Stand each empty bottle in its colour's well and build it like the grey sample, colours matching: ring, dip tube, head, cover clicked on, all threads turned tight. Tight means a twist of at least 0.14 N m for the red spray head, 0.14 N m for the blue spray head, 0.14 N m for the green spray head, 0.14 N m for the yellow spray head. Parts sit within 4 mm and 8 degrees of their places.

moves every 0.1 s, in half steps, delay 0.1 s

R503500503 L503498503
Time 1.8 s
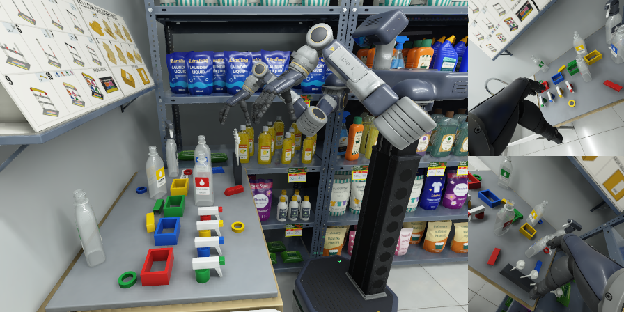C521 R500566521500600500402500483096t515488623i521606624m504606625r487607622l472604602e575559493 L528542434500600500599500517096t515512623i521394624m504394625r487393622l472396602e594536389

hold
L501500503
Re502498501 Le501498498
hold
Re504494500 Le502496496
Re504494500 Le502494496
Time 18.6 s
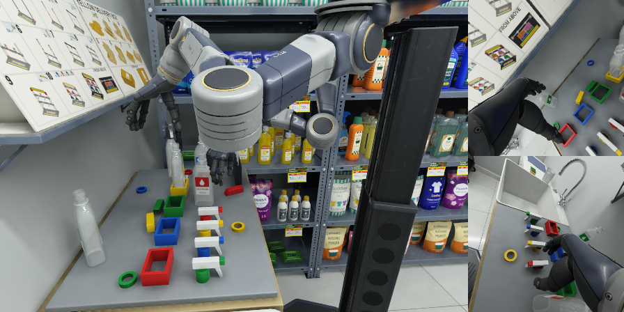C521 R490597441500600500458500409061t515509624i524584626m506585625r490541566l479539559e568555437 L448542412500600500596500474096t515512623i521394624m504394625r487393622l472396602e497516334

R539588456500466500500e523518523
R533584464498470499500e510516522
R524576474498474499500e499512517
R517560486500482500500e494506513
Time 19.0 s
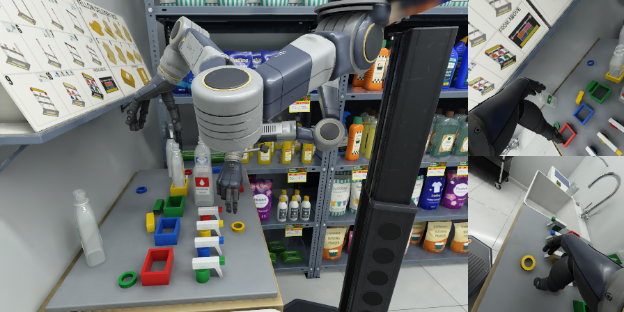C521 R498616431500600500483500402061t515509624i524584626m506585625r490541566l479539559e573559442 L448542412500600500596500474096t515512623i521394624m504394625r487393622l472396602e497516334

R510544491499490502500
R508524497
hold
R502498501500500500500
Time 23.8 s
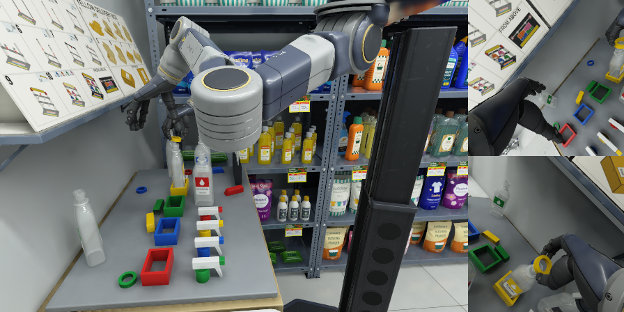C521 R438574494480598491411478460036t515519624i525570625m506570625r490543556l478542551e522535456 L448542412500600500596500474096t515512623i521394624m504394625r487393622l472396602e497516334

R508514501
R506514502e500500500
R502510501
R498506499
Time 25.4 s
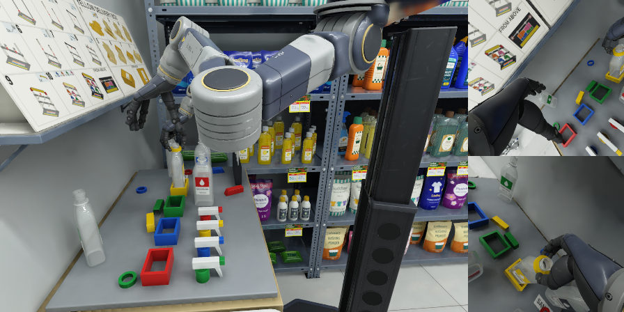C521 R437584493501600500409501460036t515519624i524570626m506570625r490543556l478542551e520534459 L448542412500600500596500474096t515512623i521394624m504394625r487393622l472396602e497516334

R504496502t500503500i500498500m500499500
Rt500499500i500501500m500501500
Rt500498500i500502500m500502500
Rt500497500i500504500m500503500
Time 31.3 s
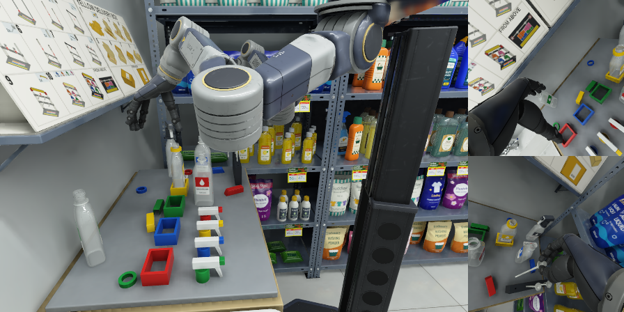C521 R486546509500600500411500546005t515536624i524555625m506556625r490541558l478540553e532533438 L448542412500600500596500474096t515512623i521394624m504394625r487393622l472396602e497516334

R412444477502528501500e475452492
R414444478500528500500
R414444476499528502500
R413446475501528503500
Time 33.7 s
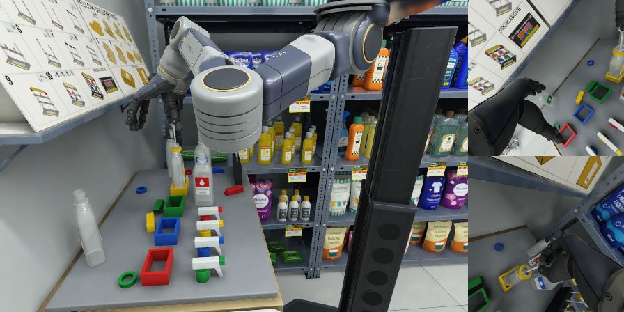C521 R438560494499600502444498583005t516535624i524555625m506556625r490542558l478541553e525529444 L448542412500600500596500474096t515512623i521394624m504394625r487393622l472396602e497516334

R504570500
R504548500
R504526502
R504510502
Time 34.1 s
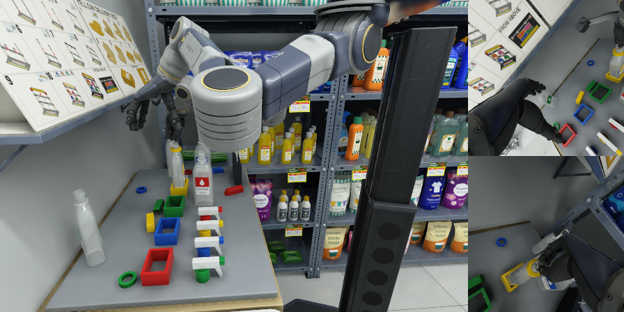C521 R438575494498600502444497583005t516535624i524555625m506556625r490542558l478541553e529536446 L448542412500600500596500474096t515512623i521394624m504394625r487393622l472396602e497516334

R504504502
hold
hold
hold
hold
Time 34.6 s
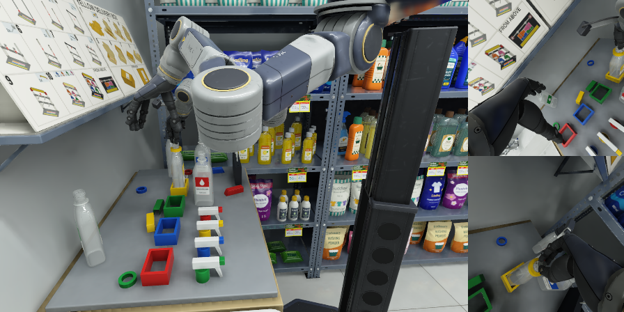C521 R438577494498600502445497583005t516535624i524555625m506556625r490542558l478541553e529537446 L448542412500600500596500474096t515512623i521394624m504394625r487393622l472396602e497516334

Rt500503499i499498499m500499499
R504498502t499500500i500501500m500499500
R504496502t500498500i500502500m500502500
Rt500497500i500503500m500503500
Rt500496500i500504500m500504500
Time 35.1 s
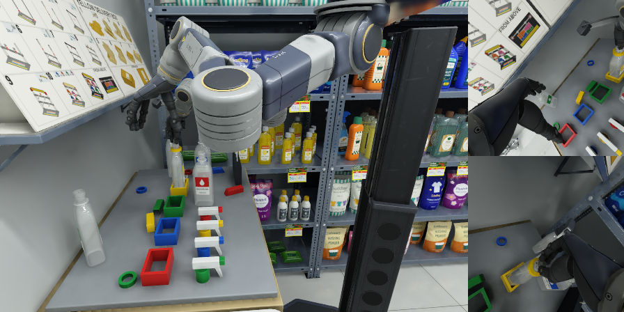C521 R438577494498600502445497583008t516534625i524557625m506557625r490542558l478541553e529537446 L448542412500600500596500474096t515512623i521394624m504394625r487393622l472396602e497516334

Rt500493500i500509500m500508500r500500502l500500501
Ri500509500m500508500r500499505
Rl501497503
Rr500499504l501498504
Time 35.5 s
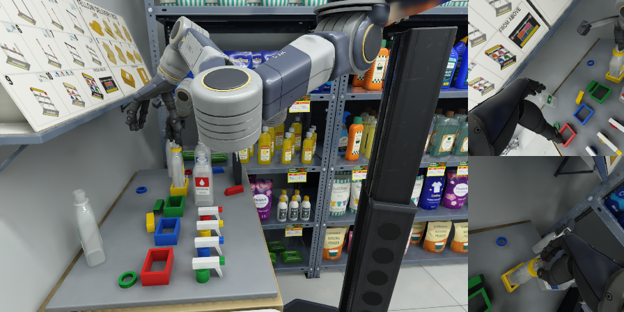C521 R438577494498600502445497583023t515527625i524566625m506565625r490541562l478541554e529537446 L448542412500600500596500474096t515512623i521394624m504394625r487393622l472396602e497516334

R503498503r500499503l500499502
Rr500500502l500500502
Rr500500502l500500502
hold
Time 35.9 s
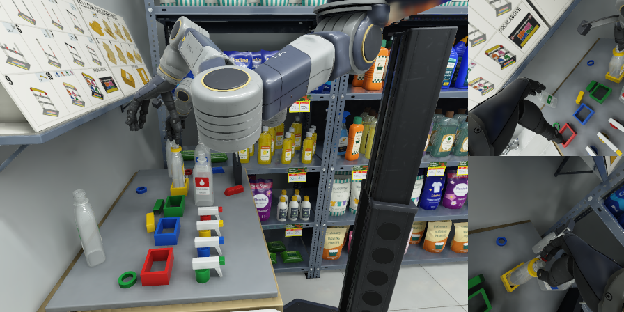C521 R438577494498600502445497583025t515526624i524567625m506567625r490540565l478539557e529537446 L448542412500600500596500474096t515512623i521394624m504394625r487393622l472396602e497516334

Rl501500502
hold
R504492502
R504474502
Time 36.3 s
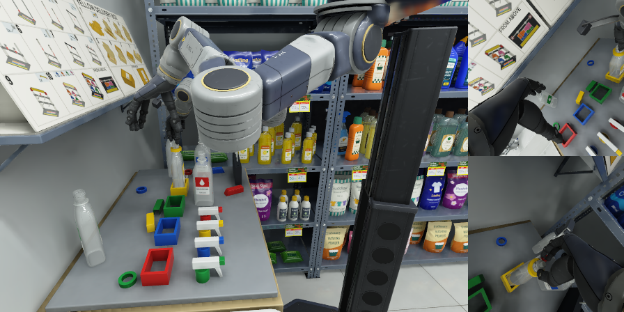C521 R438577494498600502445497583026t515526624i524567625m506567625r490540566l479539559e529537446 L448542412500600500596500474096t515512623i521394624m504394625r487393622l472396602e497516334

R511460505504500502500
R537462516510498507500e526512481
R562474529517494512500
R580484543522492516500
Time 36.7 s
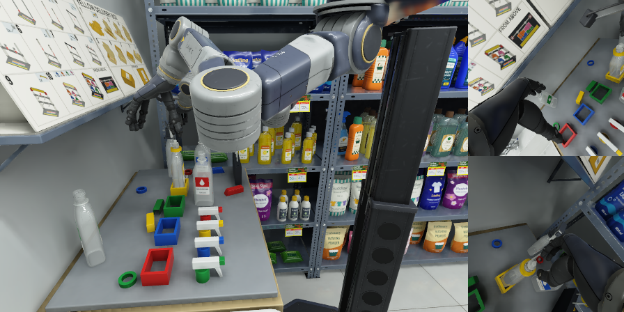C521 R442570496494600508444491582026t515526624i524567625m506567625r490540566l479539559e531537443 L447542412500600500596500474096t515512623i521394624m504394625r487393622l472396602e497516334

R588490553525492517500
R586490559526492520500
R582488562524494519500
R582484563524494519500e594562549
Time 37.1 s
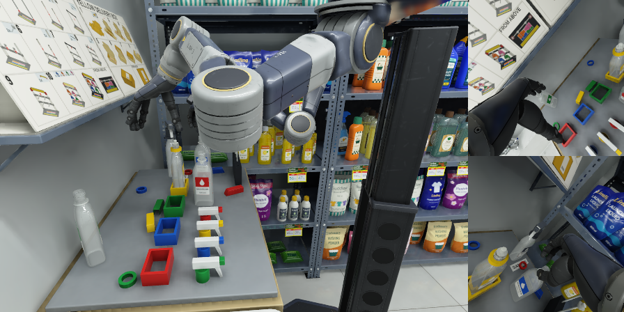C521 R460567508479595525442467574026t515526624i524567625m506567625r490540566l479539559e550554445 L448542412500600500596500474096t515512623i521394624m504394625r487393622l472396602e497516334

R576480561523492518500
R568478553521494518500
R563480545518494514500e591538592
R555480539514494513500e586528624
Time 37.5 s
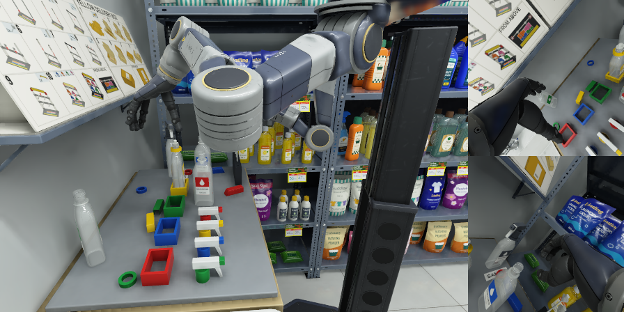C521 R475562520465585539444448564026t515526624i524567625m506567625r490540566l479539559e572566459 L448542412500600500596500474096t515512623i521394624m504394625r487393622l472396602e497516334

R543476532512496512500e573512664
R539478526509498508500
R540484524508498506500
R543484523507498505500e550476576
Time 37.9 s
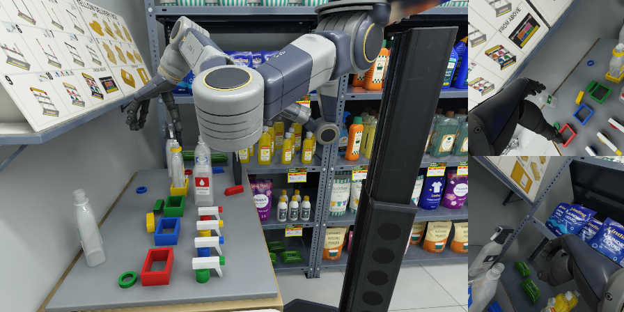C521 R483557527457578545447438558026t515526624i524567625m506567625r490540566l479539559e589569492 L448542412500600500596500474096t515512623i521394624m504394625r487393622l472396602e497516334

R550478520e550478541
R556474516502500501500
R551484509
R535496504
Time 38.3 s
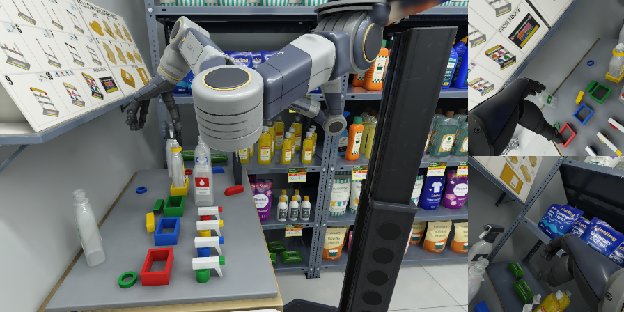C521 R494552531455576547448435555026t515526624i524567625m506567625r490540566l479539559e601563507 L448542412500600500596500474096t515512623i521394624m504394625r487393622l472396602e497516334

R519502502
R506502501
hold
hold
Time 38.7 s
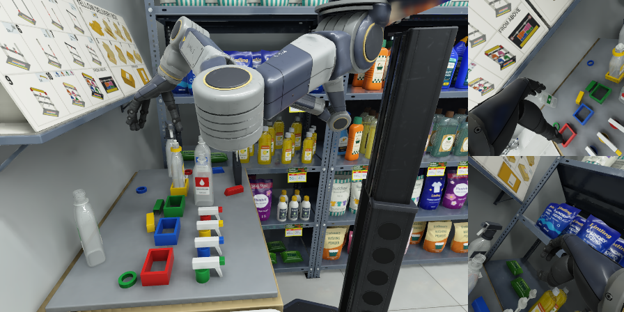C521 R497553531455576547448435556026t515526624i524567625m506567625r490540566l479539559e606560510 L448542412500600500596500474096t515512623i521394624m504394625r487393622l472396602e497516334

hold
hold
R503498499
hold
hold
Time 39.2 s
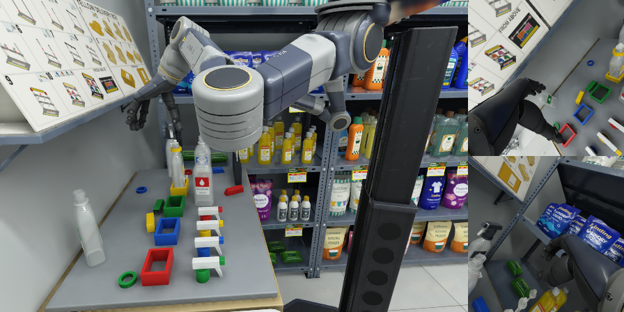C521 R497552531455576547448435556026t515526624i524567625m506567625r490540566l479539559e606560510 L448542412500600500596500474096t515512623i521394624m504394625r487393622l472396602e497516334

hold
R503498499 B499500503
B498502512
B497504525
B495507538
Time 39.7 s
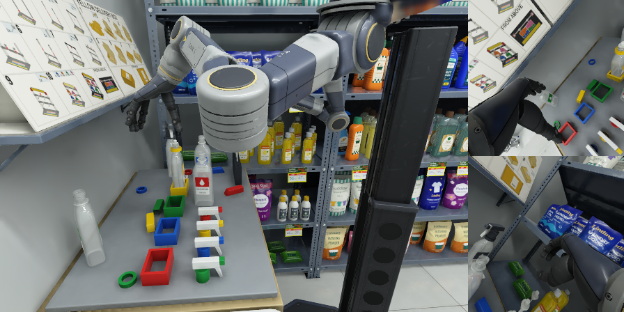C521 R495553529454576545446436554026t515526624i524567625m506567625r490540566l479539559e605560510 L448542409500600500597500476096t515512623i521394624m504394625r487393622l472396602e499516333

B493509548
B491511557
B490511565
B490512571
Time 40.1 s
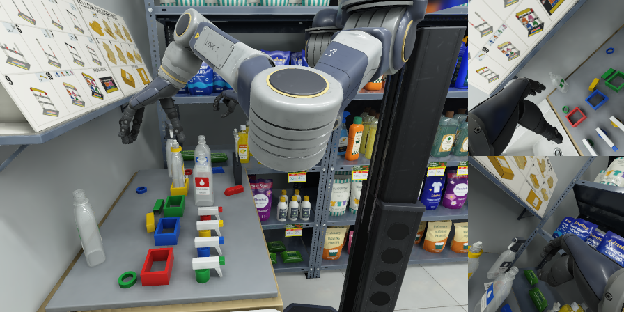C521 R482552508448576538438436545026t515526624i524567625m506567625r490540566l479539559e595560507 L455542383500600500600500491096t515512623i521394624m504394625r487393622l472396602e514516317

B489513574
B489513575
B489513575
B490513573
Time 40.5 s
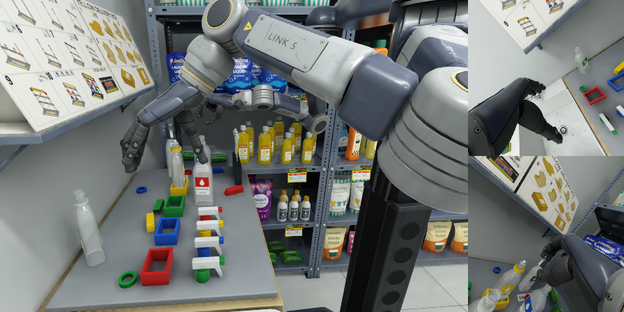C521 R469552476441576525430435530026t515526624i524567625m506567625r490540566l479539559e580560501 L472542347500600500599500514096t515512623i521394624m504394625r487393622l472396602e544516297

B490512568
B491510560
B492509552
B494508542
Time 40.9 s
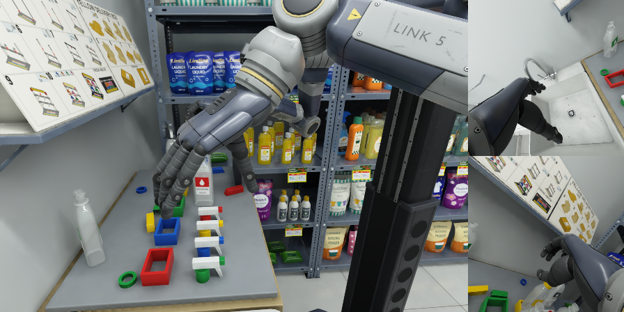C521 R465552446437576513425435516026t515526624i524567625m506567625r490540566l479539559e567560492 L493542320500600500594500533096t515512623i521394624m504394625r487393622l472396602e574516285

B496506531
B497503519
hold
hold
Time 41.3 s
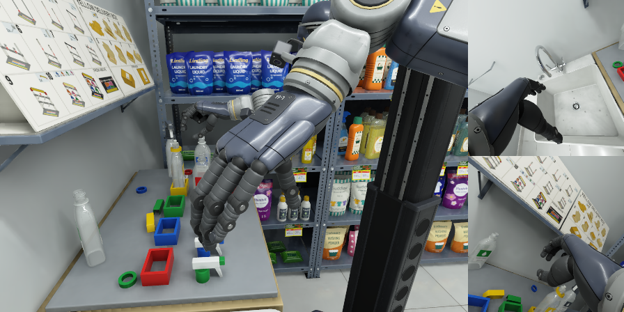C521 R465552433436576508424435509026t515526624i524567625m506567625r490540566l479539559e562560486 L503542310500600500591500541096t515512623i521394624m504394625r487393622l472396602e590516282

Rt500499500i500501500m500501500 B500500500
R501498507499508497500t500491500i500508500m500509500
R504498511499516493500
R504504515498522490500
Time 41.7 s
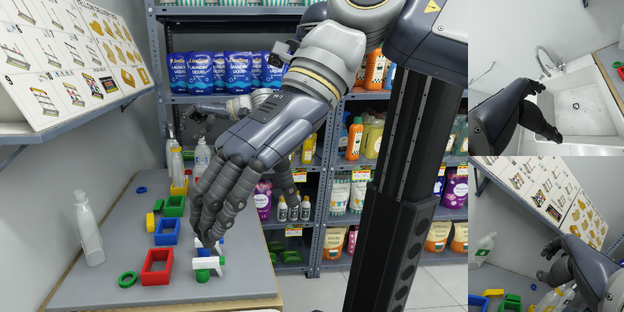C521 R464552435438577510424437513035t515522625i524572625m506572625r490540566l479539559e562561485 L502542311500600500591500541096t515512623i521394624m504394625r487393622l472396602e590516282

R502510520498528488500
R502514525497532486500
R503518528496534485500
R503518529493534486500
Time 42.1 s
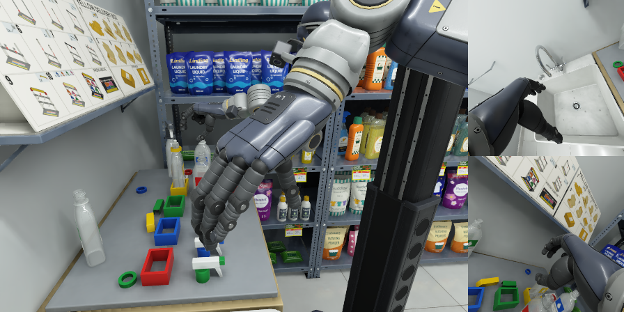C521 R465555439449583520423445531043t515518624i524575625m506576625r490540566l479539559e563567469 L503542311500600500591500541096t515512623i521394624m504394625r487393622l472396602e590516282

R503518529493534486500
R503518529491534485500
R501516529490534487500
R501514529491534490500e492478383
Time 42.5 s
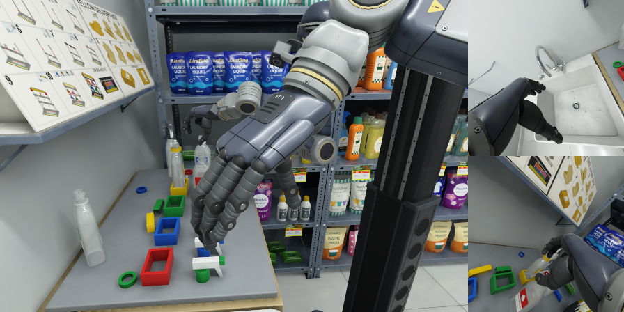C521 R466559446464590526428456554043t515518624i524575625m506576625r490540566l479539559e566570442 L503542311500600500591500541096t515512623i521394624m504394625r487393622l472396602e590516282

R502514531491534490500
R501516533490534489500
R500514535487534490500
R501514533486534492500
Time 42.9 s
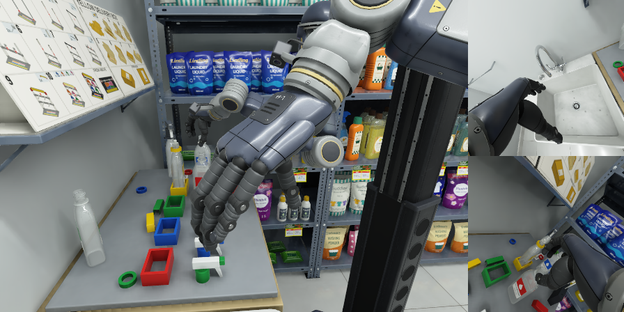C521 R466563452479594526441467574043t515518624i524575625m506576625r490540566l479539559e562565420 L503542311500600500591500541096t515512623i521394624m504394625r487393622l472396602e590516282

R503514534488534493500
R503514534488534493500
R502514536485534494500
R502514536485534496500
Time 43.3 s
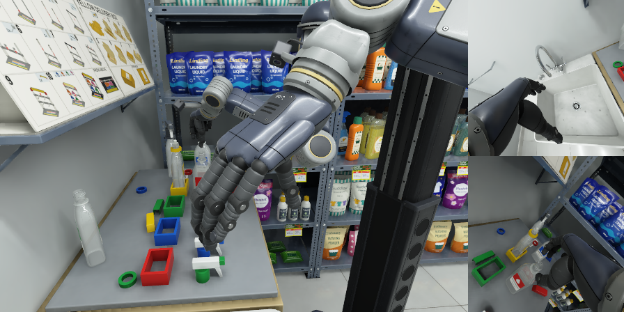C521 R467566459491598520461478589043t515518624i524575625m506576625r490540566l479539559e552559409 L503542311500600500591500541096t515512623i521394624m504394625r487393622l472396602e590516282

R500514535485534496500
R501516533485534496500
R504516532486534498500
R503518528487530499500
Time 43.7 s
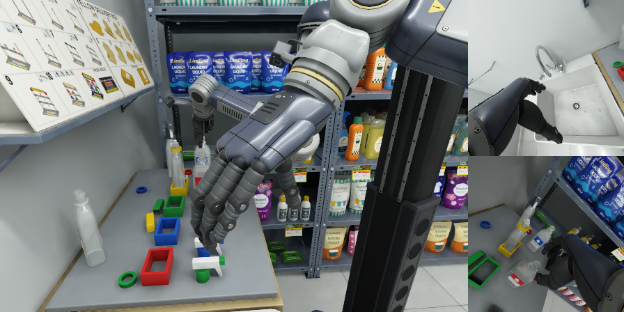C521 R467570465498600509485490598043t515518624i524575625m506576625r490540566l479539559e540552404 L503542311500600500591500541096t515512623i521394624m504394625r487393622l472396602e590516282

R502518520487526499500
R503518514489520500500
R503514508493514501500
R501506503497508501500
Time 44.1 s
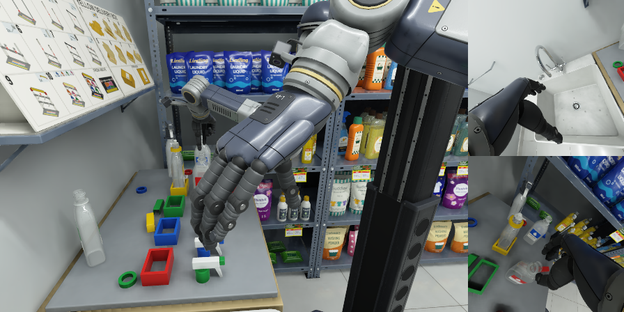C521 R467574469500600501503499600043t515518624i524575625m506576625r490540566l479539559e532548404 L503542311500600500591500541096t515512623i521394624m504394625r487393622l472396602e590516282

hold
hold
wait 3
R501502503
hold
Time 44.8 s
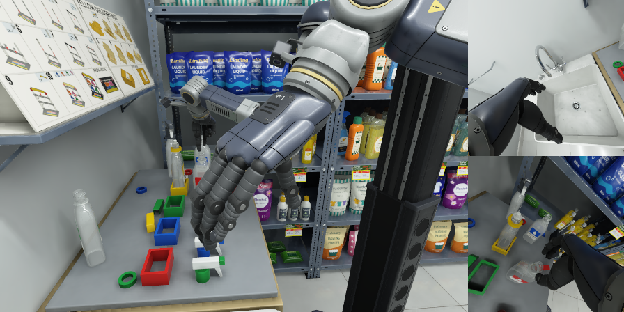C521 R467574469500600501505499600043t515518624i524575625m506576625r490540566l479539559e531548404 L503542311500600500591500541096t515512623i521394624m504394625r487393622l472396602e590516282

hold
hold
R504520500498500499500t500506500i500495500m500496500e503500497
R505538498
R504538500t500506500i500495500m500496500
